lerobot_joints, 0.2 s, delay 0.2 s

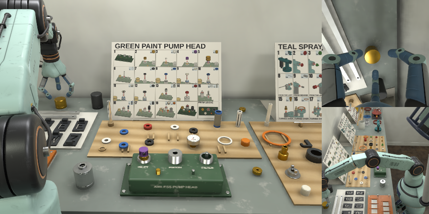R joints -17 55 50 -3 60 57, 666 204 56, 14 4 -99, 76 -64 8, 66, tips 0 -41 143, 35 21 143, -35 20 143. Torso joints 280. Base. Camera -334 -246 501, 89 3 -45, 3 -100 0
{"j1.pos": -16.8, "j2.pos": 55.0, "j3.pos": 49.8, "j4.pos": -2.7, "j5.pos": 59.5, "j6.pos": 57.5, "grip.pos": 46, "thumb_x.pos": 0.0, "thumb_y.pos": -40.8, "thumb_z.pos": 143.0, "index_x.pos": 35.3, "index_y.pos": 20.6, "index_z.pos": 142.9, "middle_x.pos": -35.5, "middle_y.pos": 20.5, "middle_z.pos": 143.1, "t1.pos": 279.9, "forward.pos": 0.0, "left.pos": 0.0, "turn_left.pos": 0.0}

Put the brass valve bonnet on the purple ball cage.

{"j1.pos": -16.7, "j2.pos": 54.1, "j3.pos": 51.6, "j4.pos": -2.8, "j5.pos": 58.7, "j6.pos": 57.5, "grip.pos": 46, "thumb_x.pos": 0.0, "thumb_y.pos": -40.6, "thumb_z.pos": 142.8, "index_x.pos": 35.3, "index_y.pos": 20.2, "index_z.pos": 142.4, "middle_x.pos": -35.4, "middle_y.pos": 20.2, "middle_z.pos": 142.5, "t1.pos": 279.9, "forward.pos": -0.2, "left.pos": 0.0, "turn_left.pos": 0.0}
